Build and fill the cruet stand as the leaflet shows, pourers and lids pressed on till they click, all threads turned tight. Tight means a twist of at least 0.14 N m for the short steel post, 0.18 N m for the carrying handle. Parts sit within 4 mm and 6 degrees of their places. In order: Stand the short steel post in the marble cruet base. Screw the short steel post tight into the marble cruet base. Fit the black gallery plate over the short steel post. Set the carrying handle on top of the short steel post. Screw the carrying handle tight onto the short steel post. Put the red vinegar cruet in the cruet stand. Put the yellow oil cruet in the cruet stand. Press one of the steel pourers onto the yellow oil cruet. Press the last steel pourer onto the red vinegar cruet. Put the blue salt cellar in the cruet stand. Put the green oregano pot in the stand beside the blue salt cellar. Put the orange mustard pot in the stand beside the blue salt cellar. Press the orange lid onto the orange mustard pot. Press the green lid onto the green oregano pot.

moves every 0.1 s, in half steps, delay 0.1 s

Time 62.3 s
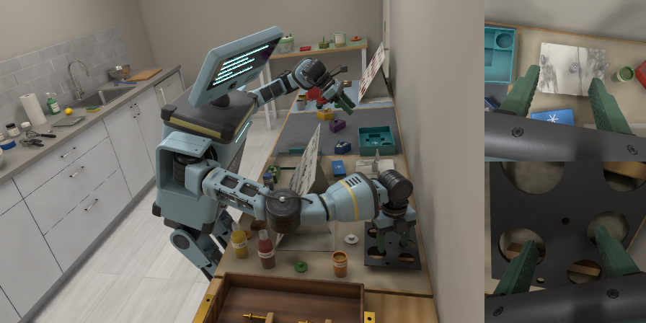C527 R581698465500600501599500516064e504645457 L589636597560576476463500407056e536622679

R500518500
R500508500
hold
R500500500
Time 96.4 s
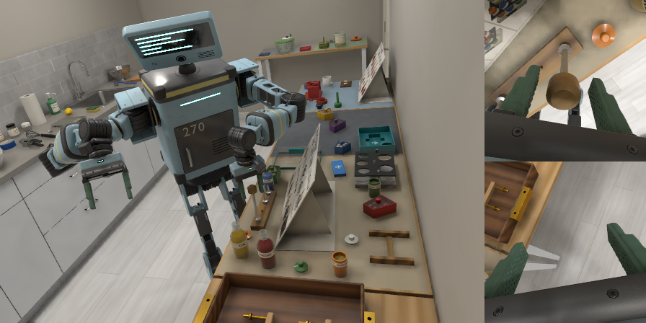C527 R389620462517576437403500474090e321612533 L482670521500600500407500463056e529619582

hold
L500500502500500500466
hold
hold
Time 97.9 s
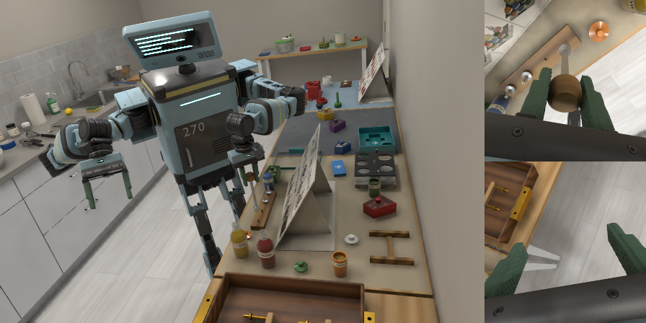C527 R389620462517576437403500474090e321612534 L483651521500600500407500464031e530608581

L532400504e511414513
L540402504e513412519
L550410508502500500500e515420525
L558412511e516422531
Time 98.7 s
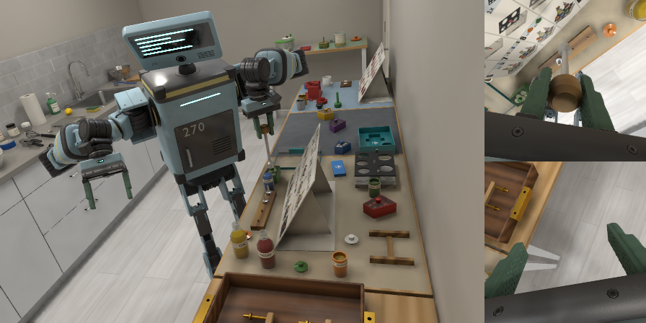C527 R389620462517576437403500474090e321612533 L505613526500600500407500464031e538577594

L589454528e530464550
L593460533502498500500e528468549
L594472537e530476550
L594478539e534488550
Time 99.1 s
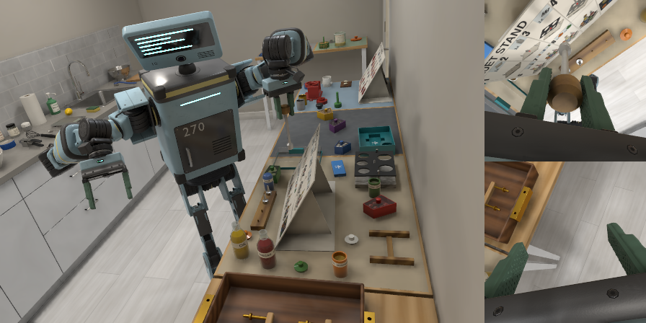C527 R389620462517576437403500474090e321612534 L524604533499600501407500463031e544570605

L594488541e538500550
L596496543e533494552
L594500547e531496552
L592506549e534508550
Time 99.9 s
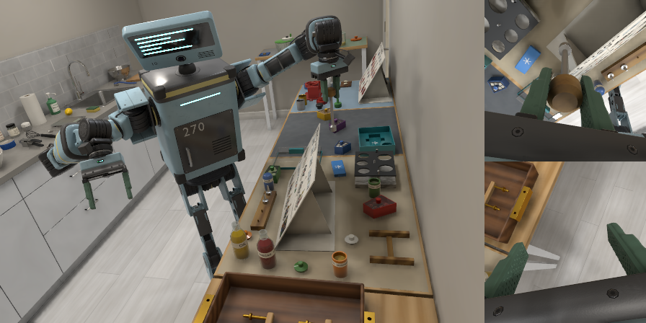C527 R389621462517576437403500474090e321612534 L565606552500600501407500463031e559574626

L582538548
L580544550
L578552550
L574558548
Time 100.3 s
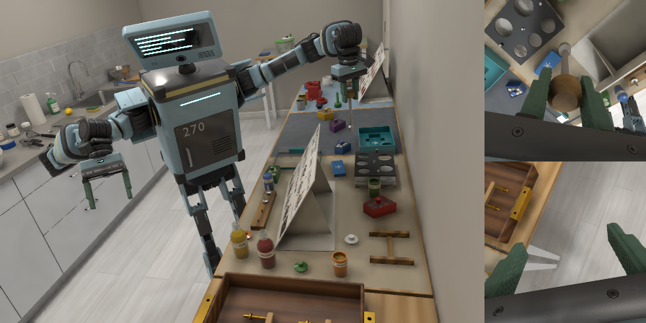C527 R389620462517576437403500474090e321612534 L582615563500600501407500463031e565581635

L568564545
L562568543e514528535
L554576539e513528531
L548582534e511530527
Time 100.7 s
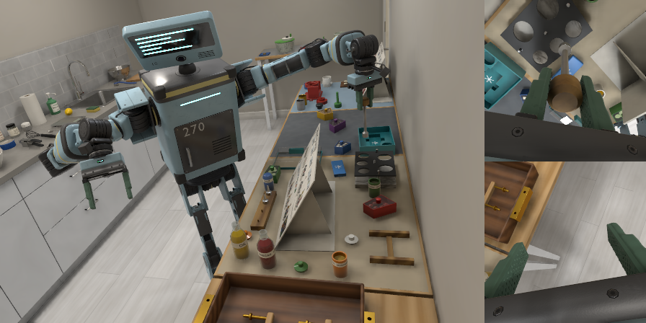C527 R389620462517576437403500474090e321612534 L597629573500600501407500463031e568588642

L539588528e511538521
L529586521e509540516
L515578515
L506556506
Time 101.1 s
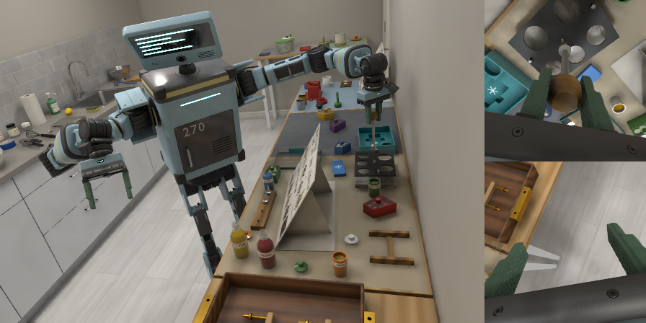C527 R389620462517576437403500474090e321612534 L604648578500600502407501463031e570596646

L502532502
hold
hold
L498498500500500502500
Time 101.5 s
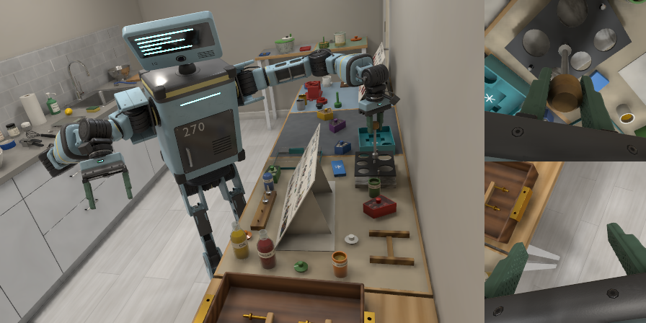C527 R389620462517576437403500474090e321612534 L605654579500600501407501463031e570597646

hold
hold
hold
L500502500
L500506500
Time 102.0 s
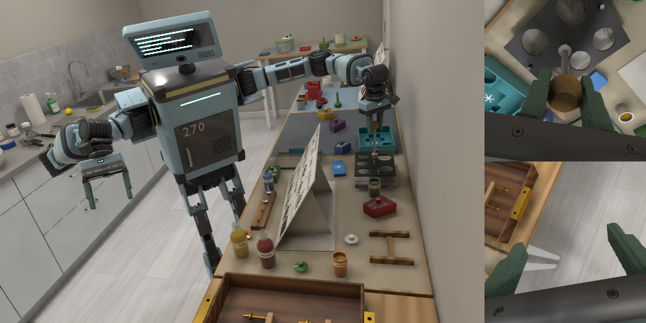C527 R389620462517576437403500474090e321612534 L605654579500600501407500463031e570597646

L500508498
L500508498500500502500
L500508500
L500508500
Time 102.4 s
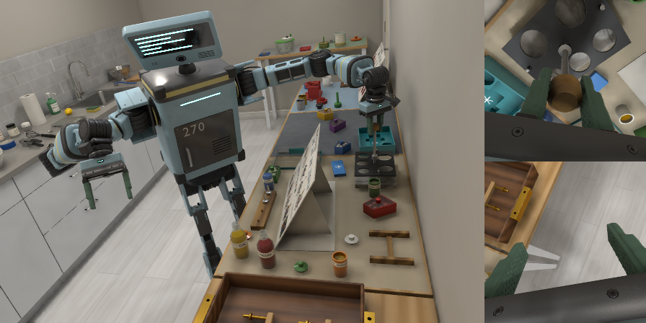C527 R389620462517576437403500474090e321612534 L605656578499600501407499463031e570598645

L500510500
L500510500
L500510500
L500508500
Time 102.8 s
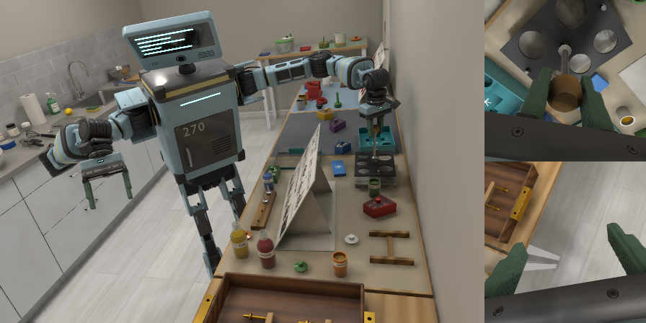C527 R389620462517576437403500474090e321612534 L605658578499600501407499463031e570599645

L500508500
L500500498500500500500
hold
hold
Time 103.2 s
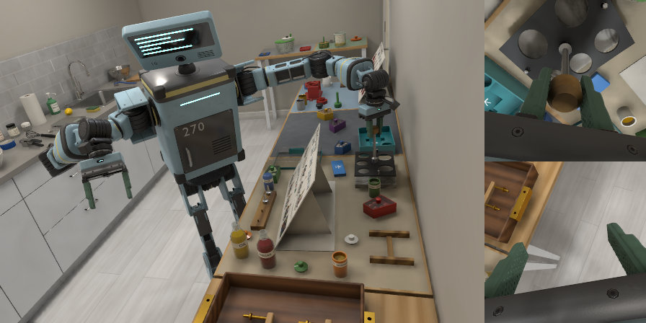C527 R389621462517576437403500474090e321612534 L605659579499600502407499463031e570599646

hold
hold
hold
L500500498
hold
hold
hold
L500500500
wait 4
L502500496500546502507
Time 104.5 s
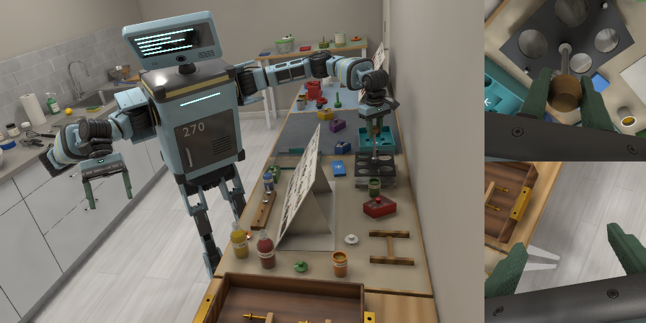C527 R389620462517576437403500474090e321612534 L605659579499600501407499463031e570599646

L502498496498592502500
L502498496496612504500
L502498496498608506500
L502498496498582504500
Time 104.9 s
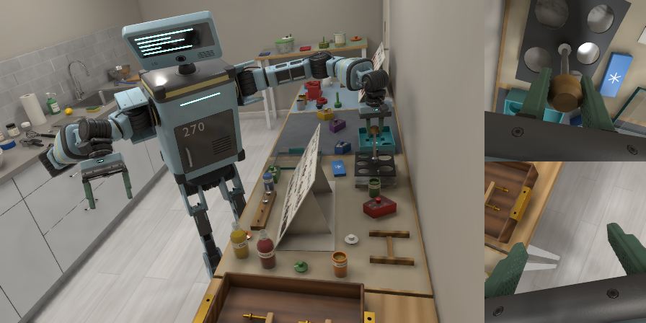C527 R389620462517576437403500474090e321612534 L605658579499600502406499534032e570600646

L500500496498556502500
L502500496500542502500
L502498496500538502500e498492496
L502500496500538504500
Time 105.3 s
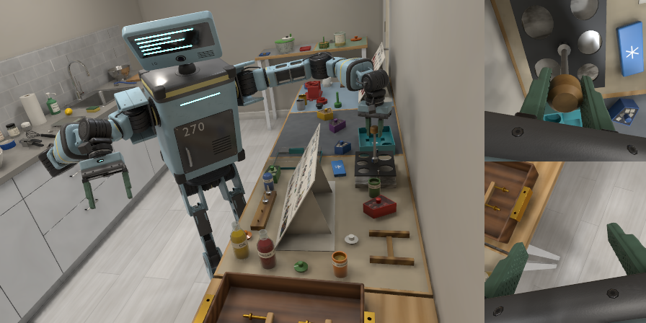C527 R389620462517576437403500474090e321612534 L605658579500600501423499564032e570600646

L502500496500538502500
L502500496500538502500
L502500496500538502500
L502500496500538502500
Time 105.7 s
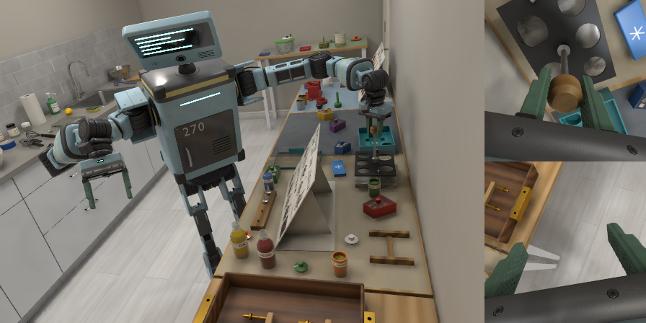C527 R389620462517576437403500474090e321612534 L605658579499600501444499583032e570600646

L502500496500538502500
L502500496500538502500
L502500496500544502500
L502500496500568504500
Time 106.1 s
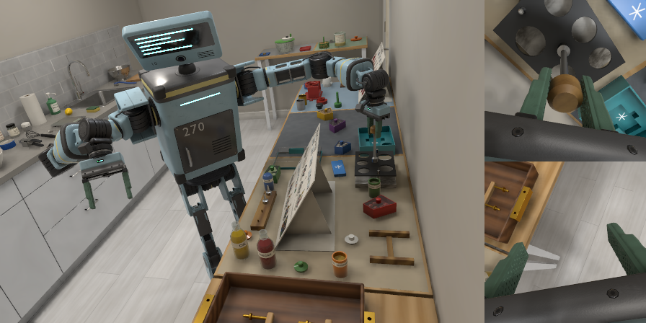C527 R389620462517576437403500474090e321612534 L605658579499600501470499595032e570600646

L502500496500596504500
L502500494498610504500e500500492
L502500494498614504500
L502500494498614502500
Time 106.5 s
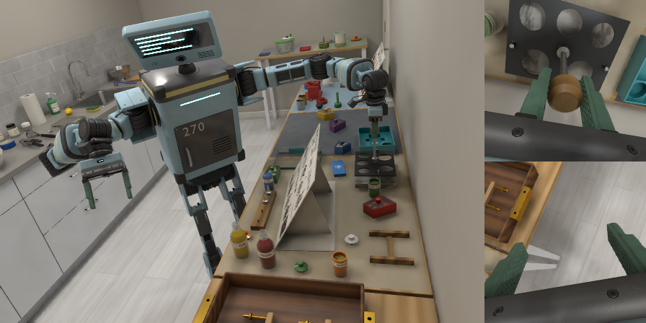C527 R389620462517576437403500474090e321612533 L604659579498600502543499590032e570601646

L502500494498606502500
L502500492498568502500
hold
L502500492
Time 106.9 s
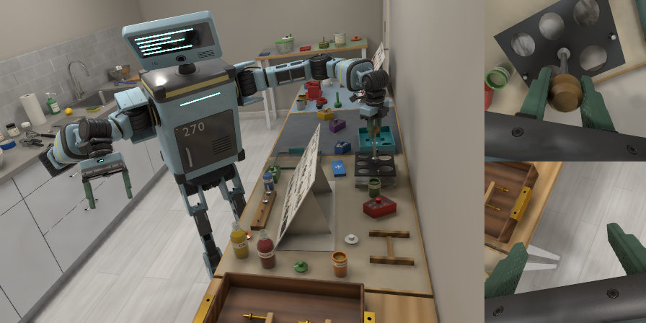C527 R389620462517576437403500474090e321612534 L604659579499600502581499558032e570602646

hold
L502500498500500500500
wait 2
L502500496
L500500500
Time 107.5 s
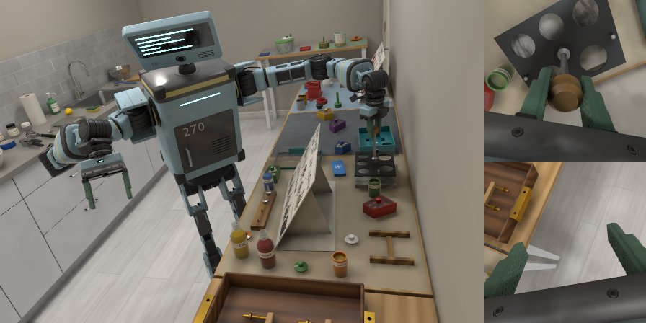C527 R389620462517576437403500474090e321612534 L604659580499600502582499558032e571602646

hold
hold
hold
L502500498500492500511
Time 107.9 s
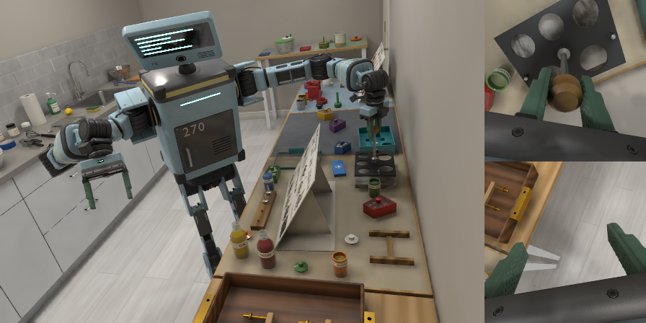C527 R389620462517576437403500474090e321612534 L604659580499600502582499558032e571602647

L502500494498454500500
L502500492500414498500
L502500496502394496500
L502500498502390496500
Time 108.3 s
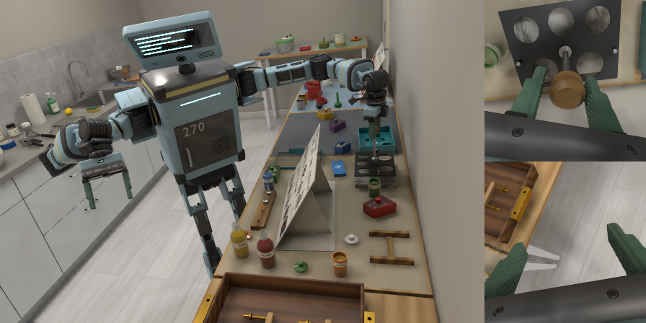C527 R389620462517576437403500474090e321612534 L605659578499600502541499591043e570602646

L500500500502388496500
L500500500502388496500e500492500
L500500500502388496500
L500500500502388496500
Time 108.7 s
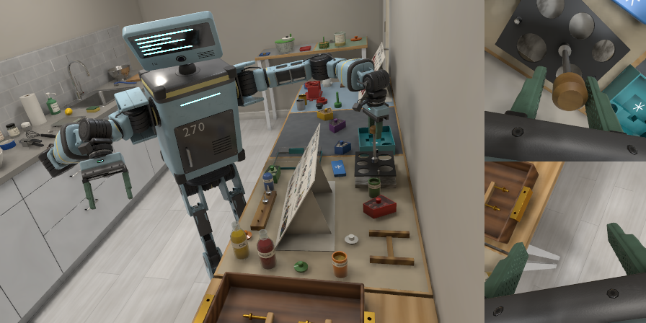C527 R389621462517576437403500474090e321613533 L605659578499600502461498592043e571601646

L500500500502388496500
L500500500502388496500
L500500500500388496500
L500500500500388496500e500494500
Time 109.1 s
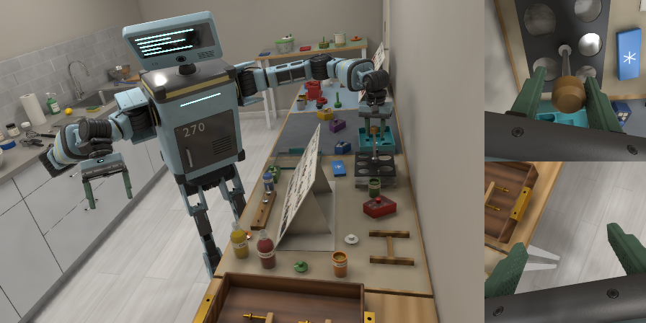C527 R389620462517576437403500474090e321613533 L605659578499600501406499533043e571601646

L500500500502388498500
L500498500502388498500
L498504502502388496500
L500500500502388496500
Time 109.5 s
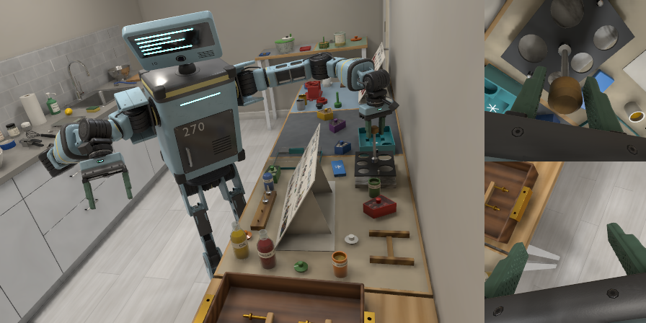C527 R389621462516576437403500474090e321612534 L605659579499600501412500453043e570601646

L500500500502388496500e500492498
L500500500502388496500
L500500500502388496500
L500498500502388498500
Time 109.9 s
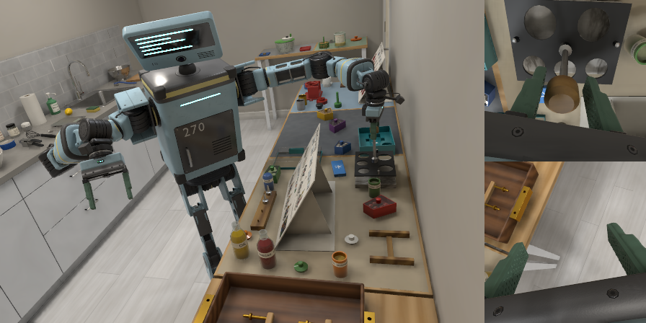C527 R389620462517576437403500474090e321612533 L605659578499600501475501403043e570600646

L500500500502388498500
L500500500502388496500
L500500500502388496500e500496498
L500500500502390496500
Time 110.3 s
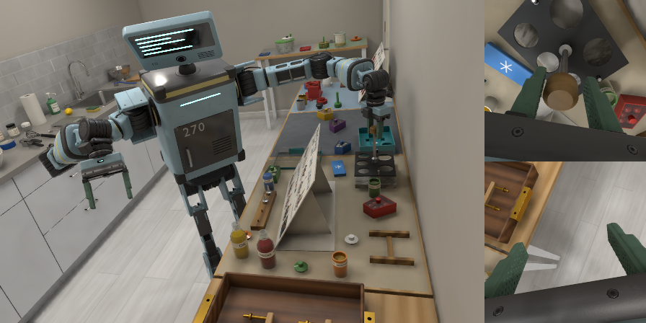C527 R389620462517576437403500474090e321612533 L605659579499600501554502416043e570600646

L500500500502388496500
L500502500502388498500
L500500500502388498500e498492500
L500500500502396496500
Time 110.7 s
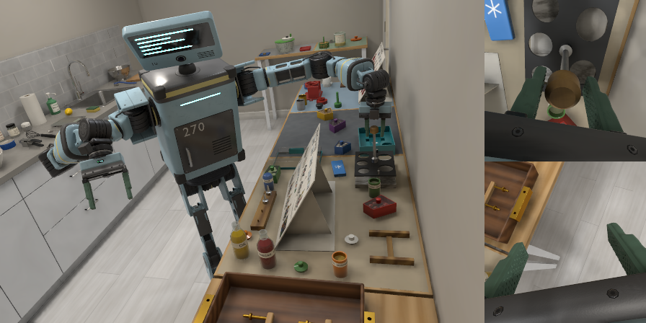C527 R389620462517576437403500474090e321612534 L605659579499600501599502483043e570599646

L500498500502434498500
L500500500500476500500
hold
hold
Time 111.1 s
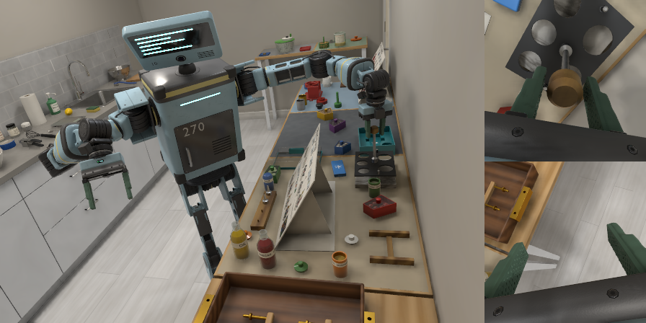C527 R389621462517576437403500474090e321612534 L605659578499600501599501512043e570599645

L500500500500546502486
L500500500498592502500
L500502500498610502500
L504502502498610502500
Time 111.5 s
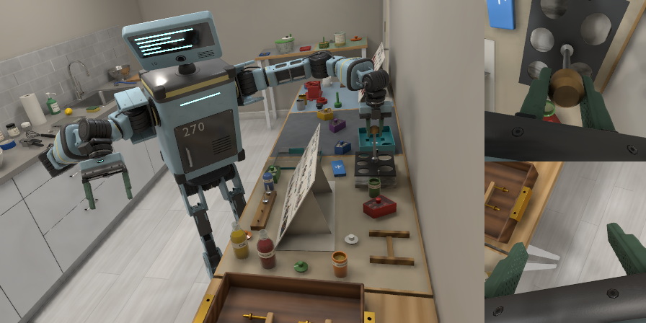C527 R388621462517576437403500474090e321612534 L604659578499600501592501460032e570599646

L506502500498612504500e500498498
L506502500498608504500
L506502500500582504500
L506502500500554502500
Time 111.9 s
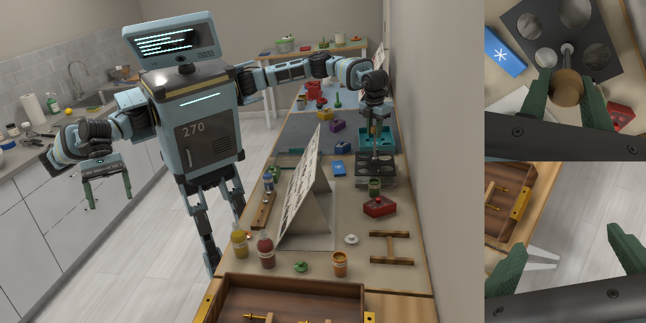C527 R388620462517576437403500474090e321612533 L604658579499600501541502409032e570599646

L506504498500540502500
L504504498500538500500
L504504498500538500500
L506504498500538502500
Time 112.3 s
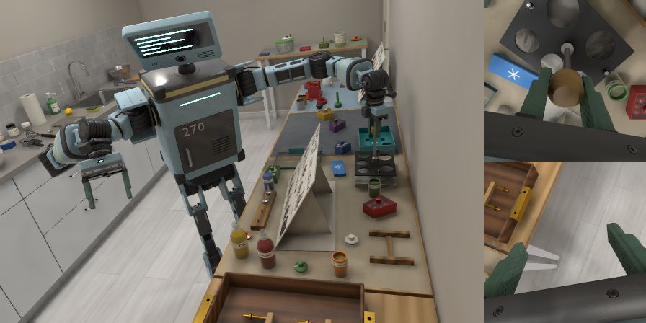C527 R388620462517576437403500474090e321612533 L604658579499600501513501401032e570600646

L506504496500536502500
L504504496500536500500
L504504496500538500500
L506504496500538502500
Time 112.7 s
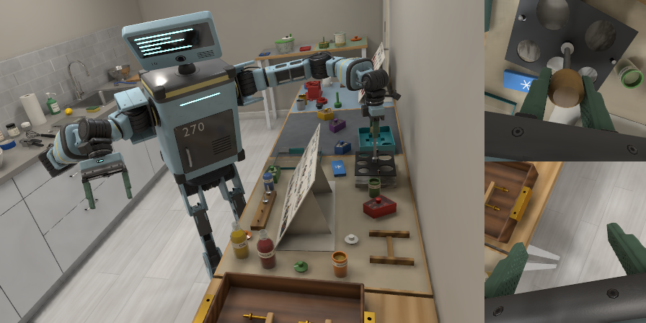C527 R388620462517576437403500474090e321612533 L604658579499600501486501401032e570600646

L504504494500536502500
L504504494500542500500
L504504494498568502500e498494498
L504504494498590502500
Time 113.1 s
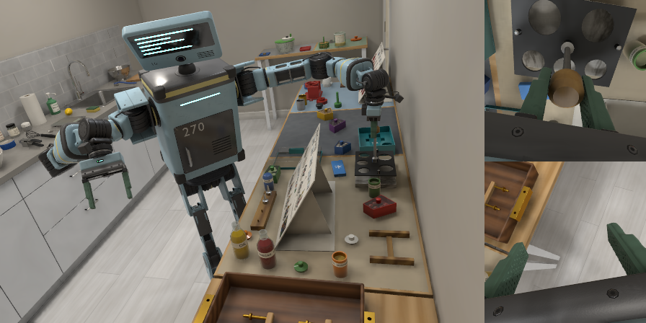C527 R389620462517576437403500474090e321612533 L604658580499600501452501412032e570600646

L504504492498578502500
L504502492500554500500
L504502490500542500500
L504502490498538500500
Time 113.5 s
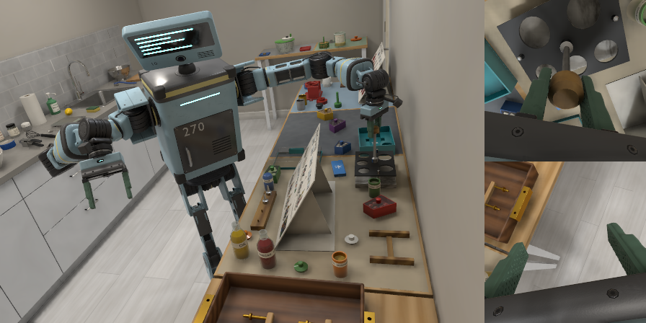C527 R389620462517576437403500474090e321612534 L604659580499600502418500443032e570600646

L502502490498536500500
L502502490498542500500
L502502490498568502500
L502502490498596504500
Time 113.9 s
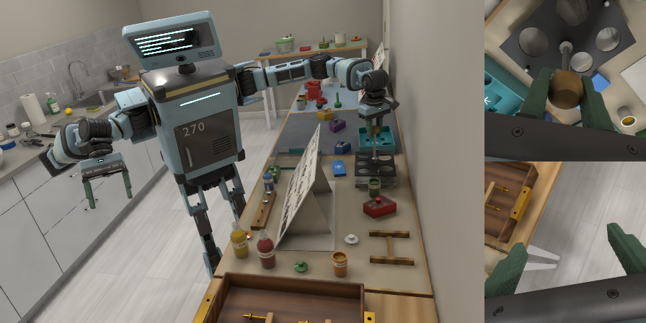C527 R389620462517576437403500474090e321612534 L605659580499600502403499476032e570601646

L502502490498610504500
L502500490496612504500e500496496
L500500490496612504500e500496496
L500500490498614504500e500502492
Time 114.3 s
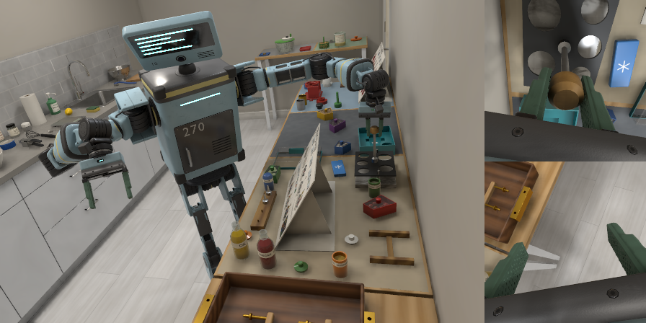C527 R389620462517576437403500474090e321613533 L605659580500600502416499554032e571601647

L500500490498614506500e498500494
L500500492498612506500e498500494
L500500492498612504500e500500494
L500500492498612504500
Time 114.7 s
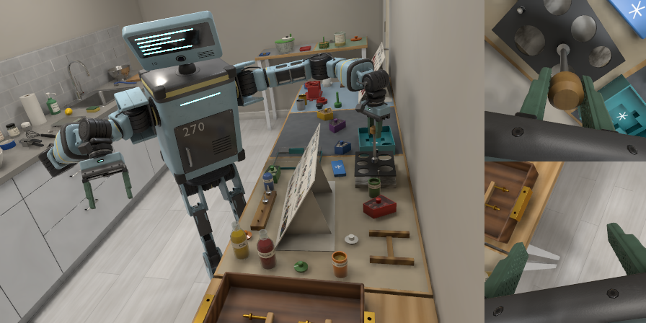C527 R389620462517576437403500474090e321612534 L605659579499600501483499598032e570601646

L498500494498614504500
L500500494498612504500
L500500494498612504500
L500500494498604504500
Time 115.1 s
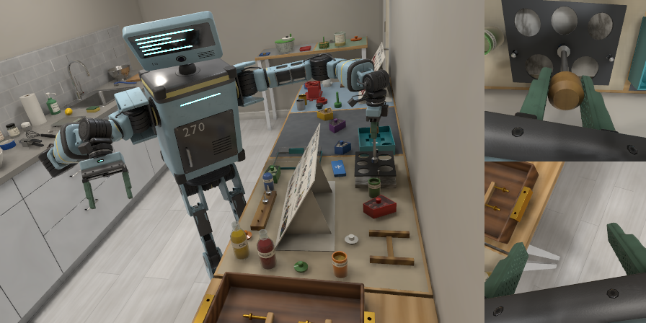C527 R389620462517576437403500474090e321612533 L605659579499600502561499579032e571602646

L500500496498566502500
L500500496498526500500
hold
hold
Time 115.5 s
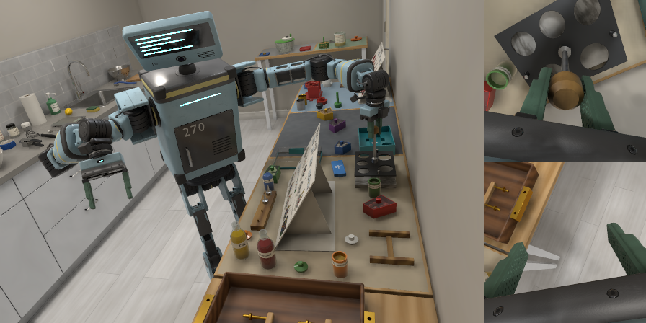C527 R389620462517576437403500474090e321612533 L605659579499600502582500558032e571603646

L500500496500454500512e498492496
L500500496502408498500
L500500498502388496500
L500504500502388496500
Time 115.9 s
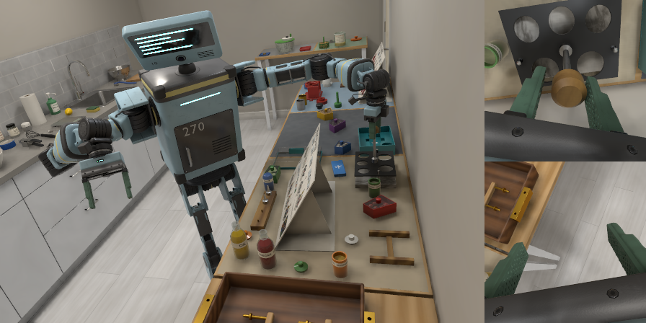C527 R389621462517576437403500474090e321612534 L605659578499600502541499591044e570602645

L500500500500388496500
L500498500502388496500
L500500500502388498500e500492500
L500500500502388498500
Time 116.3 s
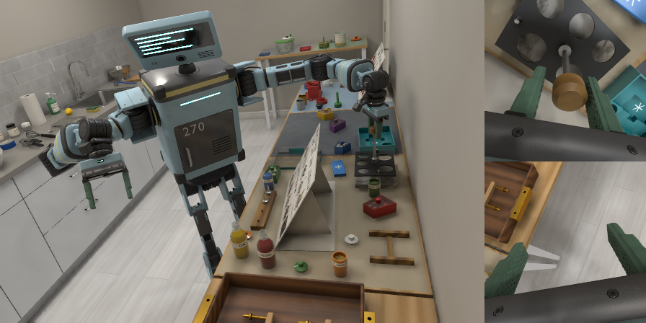C527 R389620462517576437403500474090e321612534 L605659578499600501460498592044e570601646

L500500500502388496500
L500498500502388496500
L500500500502388496500
L500502500502388496500
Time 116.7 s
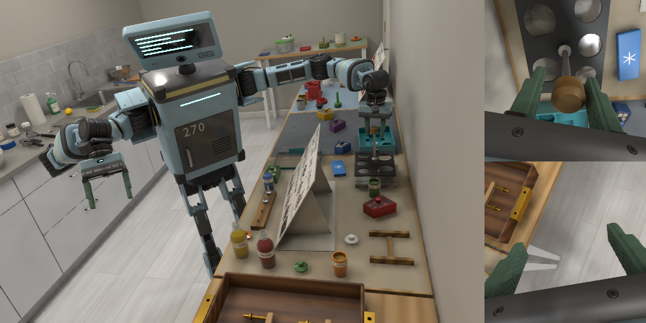C527 R389620462517576437403500474090e321612533 L605659578499600502406498533044e571601646

L500500500502388496500e500496498
L500500500502388496500
L500498500502388496500
L500502502502388496500
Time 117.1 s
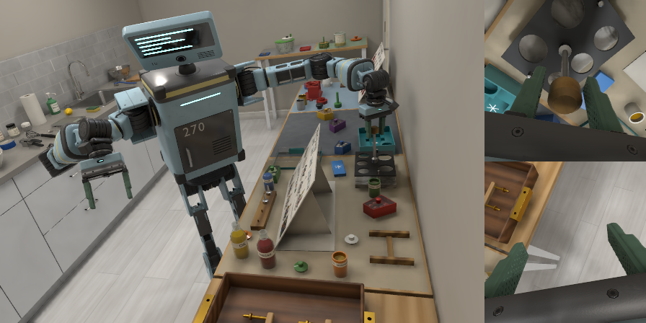C527 R389620462517576437403500474090e321612533 L605659578499600502412500453044e570601646

L500500500502388496500e500494500
L500500500502388496500
L500500500502388496500
L500500500502388496500
